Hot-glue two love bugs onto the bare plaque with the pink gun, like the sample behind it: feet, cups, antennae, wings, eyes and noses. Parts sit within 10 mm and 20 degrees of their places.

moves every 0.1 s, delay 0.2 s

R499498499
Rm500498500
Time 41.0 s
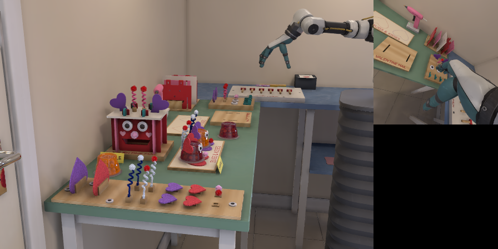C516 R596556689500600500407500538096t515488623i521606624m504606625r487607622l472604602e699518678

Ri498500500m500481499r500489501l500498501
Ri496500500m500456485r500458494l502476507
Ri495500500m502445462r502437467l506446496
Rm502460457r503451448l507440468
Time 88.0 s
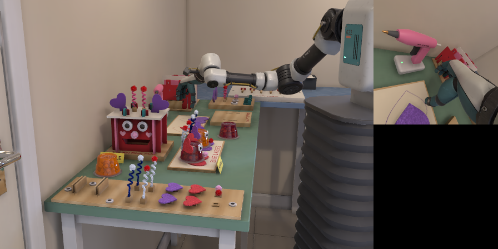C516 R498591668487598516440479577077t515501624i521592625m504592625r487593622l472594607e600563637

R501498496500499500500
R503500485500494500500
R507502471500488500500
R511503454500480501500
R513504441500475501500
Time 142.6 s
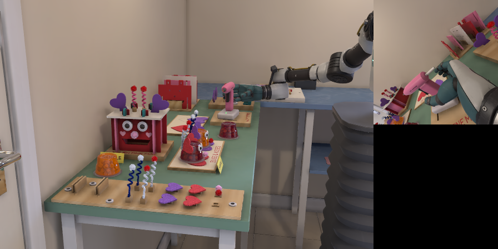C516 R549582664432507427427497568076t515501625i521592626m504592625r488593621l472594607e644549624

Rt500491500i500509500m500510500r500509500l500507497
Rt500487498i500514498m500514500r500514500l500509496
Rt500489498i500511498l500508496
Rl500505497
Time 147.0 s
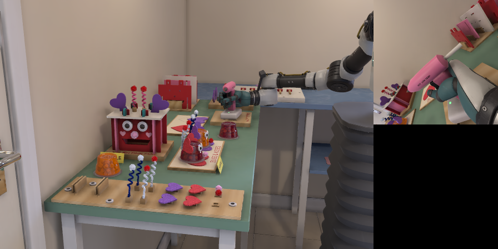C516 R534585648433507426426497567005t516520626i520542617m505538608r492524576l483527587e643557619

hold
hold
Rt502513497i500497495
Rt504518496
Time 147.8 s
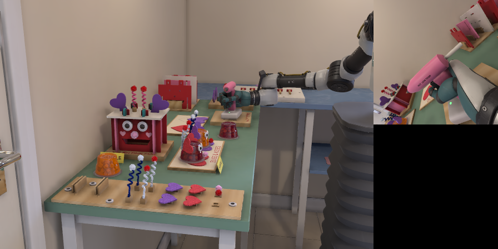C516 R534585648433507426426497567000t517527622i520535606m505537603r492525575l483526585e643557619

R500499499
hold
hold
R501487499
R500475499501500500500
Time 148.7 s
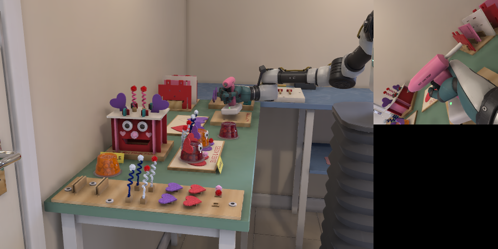C516 R534579648432508427426496567000t518526623i519533603m505537603r492526575l483526585e646553622

R468479507536503501500t492492498
R465485506536502500500t499502500
R470490502530500500500t506509501
R478494498521500500500
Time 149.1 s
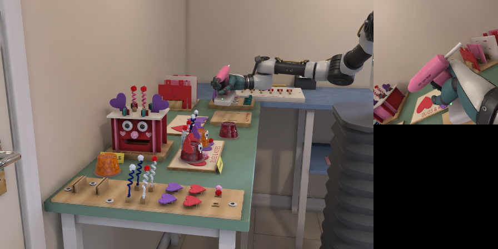C516 R526571650429530436429473565009t500510622i519533603m505537603r492526575l483526584e643552623

R489497496512499500500
R497497497505500500500
Rt496505499
hold
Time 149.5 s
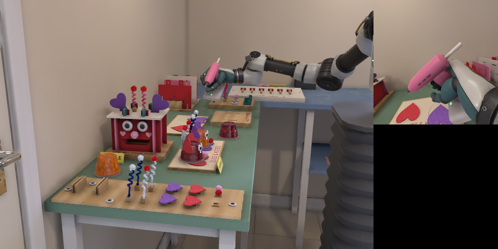C516 R516570651429548448429453553001t505519623i519533603m505537603r492526575l483526584e634555619

hold
Rt500501500
hold
R501497498
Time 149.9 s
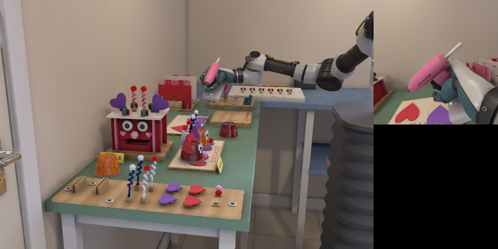C516 R516570651429548448429453553000t502521623i519533603m505537603r492526575l483526585e634555619

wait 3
B500497500
B500489500
B500477501
B500467502
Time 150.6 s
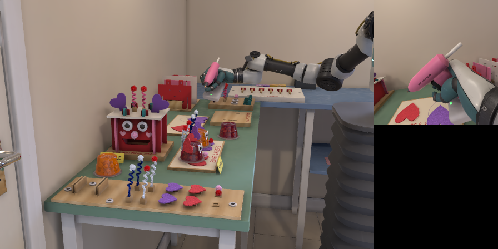C516 R516570652429548448429453553000t503521623i519533603m505537603r492526575l483526584e635555621

B499462502
B499461501
B500467501
B500477501
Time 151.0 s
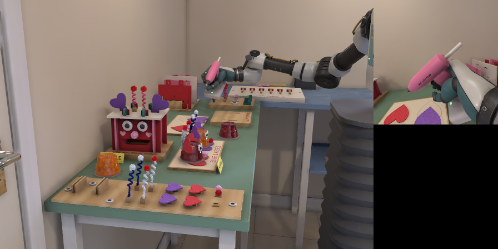C516 R518571665429548448429454553000t503521623i519533603m505537603r492526575l483526585e636555631

B500489501
hold
hold
hold
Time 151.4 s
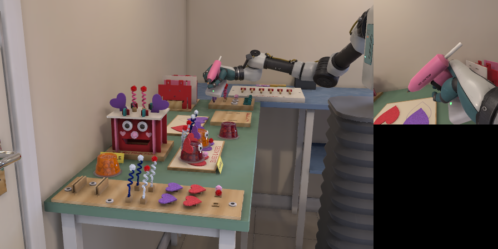C516 R520570673429548448429453553000t503521623i519533603m505537603r492526575l483526584e638556641

hold
hold
hold
hold
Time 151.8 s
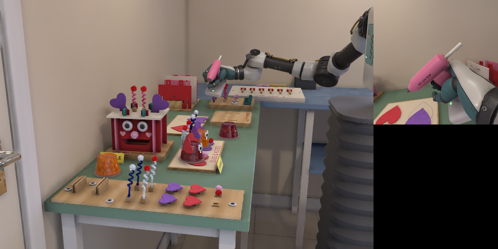C516 R519570671430548448429453553000t503521623i519533603m505537603r492526575l483526584e638555641

hold
hold
hold
R496503488508499500500
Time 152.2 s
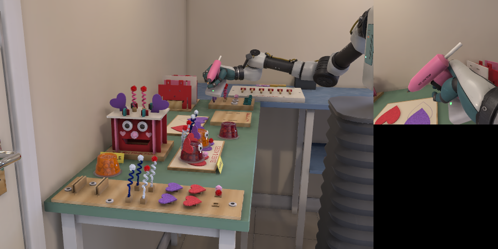C516 R519570672430548448429453553000t503521623i519533603m505537603r492526575l483526584e638555641

R490509479516498501500
R483514475525498503500
R480515480531498504500
R479515486536498505500
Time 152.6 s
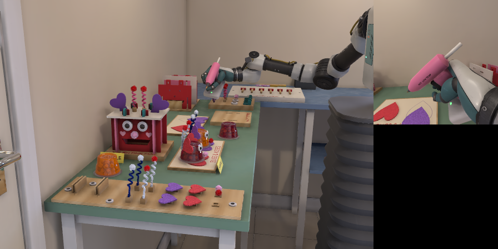C516 R517573667430553453429446545000t503521623i519533603m505537603r492526575l483526584e637558639

R479515492538499505500
R478516503537500505500
R477516511534501504500
R479513515527502502500
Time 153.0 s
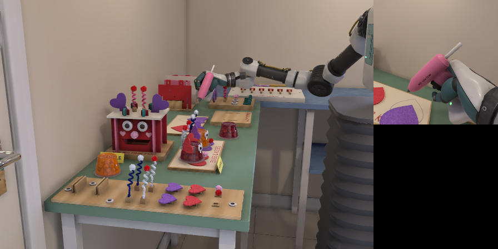C516 R508580664426564479433427515000t503521623i519533603m505537603r492526575l483526584e631563633

R483509513519502501500
R491503508510502501500
R497500503
hold
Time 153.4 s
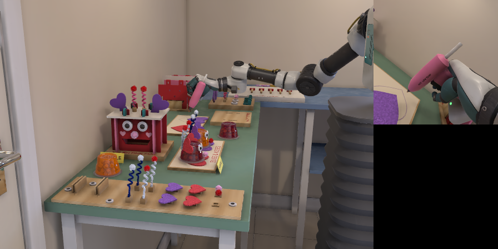C516 R500586671424565501435424492000t503521623i519533603m505537603r492526575l483526584e619562629

hold
hold
Ri500498495m500498493
hold
Ri500499495
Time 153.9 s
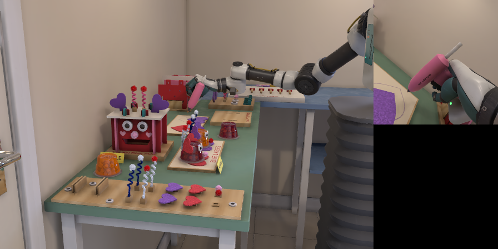C516 R500586671423564503436424492000t503521623i519533603m505537603r492526575l483526584e617561629

Ri500499496
Ri500499495m501499498
Ri501499495m501498497
hold
hold
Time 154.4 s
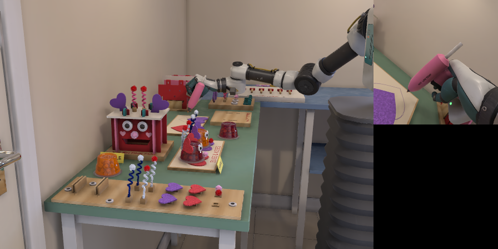C516 R500586671423564503436424492000t503521623i519532597m505535597r492526575l483526584e617561629

hold
hold
hold
R502496499
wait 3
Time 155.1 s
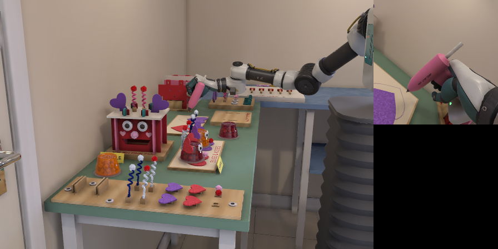C516 R500586671423564503436424492000t503521623i520532595m506534596r492526575l483526584e617561629

R500505499502498500500
R499511500503497500500
R499512500
R500506499
R501501498501499500500
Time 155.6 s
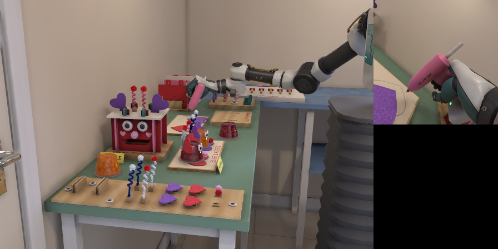C516 R500589672423564502436424489000t503521623i520532595m506534596r492526575l483526584e615559629

hold
hold
hold
R501497498i499498493m500495489
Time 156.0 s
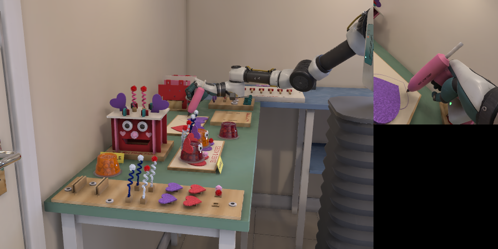C516 R499591672423564502437424487000t503521623i520532595m506534596r492526575l483526584e613558629

R501497498500500500500
hold
Rt500502500l503499497
Rt500503500m500496493l503499496
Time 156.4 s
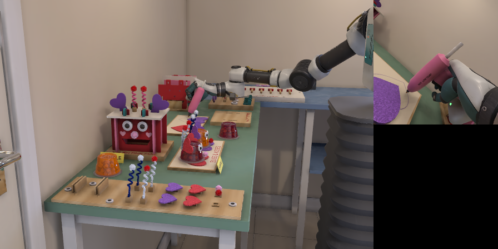C516 R499591672423563502437423487000t503520623i519531592m506533592r492525574l483526584e612557629

Ri500499497
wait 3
Ri500499493m500496490
Rm500495488
hold
Rt500503500i499499496
Rm500496491
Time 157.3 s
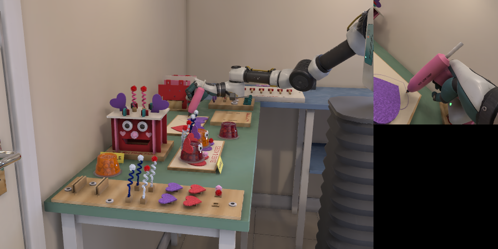C516 R499591672423563502437423487000t503521623i519532589m505533590r492525574l482525583e612557629

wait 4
R500497497
R498497496
R496497494
R495497494
R497497494
